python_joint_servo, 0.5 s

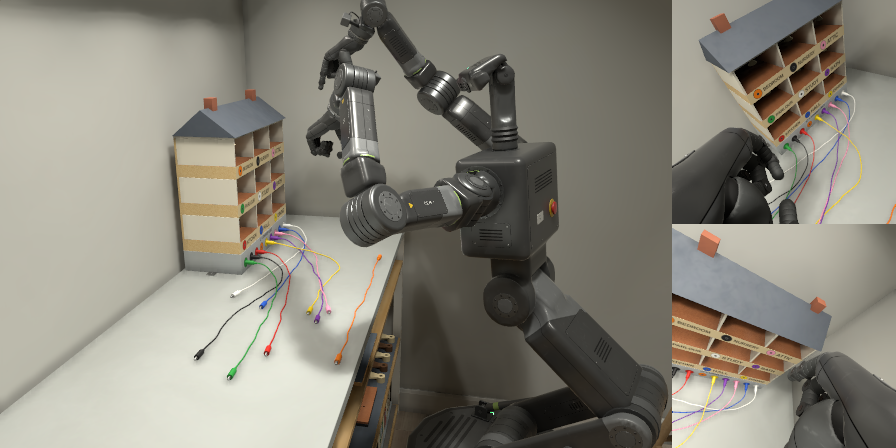R joints 136 -17 -47 34 53 -113 43, 496 84 498, 0 0 -100, 100 0 0, 72, tips 15 -12 123, 15 106 124, 6 44 74, -10 40 66, -21 39 60. L joints 127 83 -62 117 109 -99 48, 338 330 350, 0 -30 -95, -100 0 0, 11, tips 17 -29 106, 17 -66 108, 6 -43 74, -10 -40 66, -21 -39 59. Torso joints 199. Base. Camera -426 1409 602, 55 -78 -30, -82 -57 -1
right.servo_j([2.381, -0.289, -0.817, 0.588, 0.930, -1.980, 0.752])
right.gripper.move(0.072)
right.move_thumb(0.015, -0.012, 0.123)
right.move_index(0.015, 0.106, 0.124)
right.move_middle(0.006, 0.044, 0.074)
right.move_ring(-0.010, 0.040, 0.066)
right.move_little(-0.021, 0.039, 0.060)
left.servo_j([2.210, 1.453, -1.077, 2.045, 1.903, -1.727, 0.837])
left.gripper.move(0.011)
left.move_thumb(0.017, -0.029, 0.106)
left.move_index(0.017, -0.066, 0.108)
left.move_middle(0.006, -0.043, 0.074)
left.move_ring(-0.010, -0.040, 0.066)
left.move_little(-0.021, -0.039, 0.059)
torso.move(0.199)
base.move(0.000, 0.000, 0.000)

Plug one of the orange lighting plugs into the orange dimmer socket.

right.servo_j([2.376, -0.278, -0.815, 0.604, 0.932, -1.986, 0.755])
right.move_middle(0.006, 0.044, 0.075)
left.servo_j([2.213, 1.444, -1.076, 2.049, 1.901, -1.730, 0.848])
left.move_index(0.017, -0.065, 0.108)
left.move_little(-0.021, -0.038, 0.059)
base.move(-0.014, 0.076, -0.189)
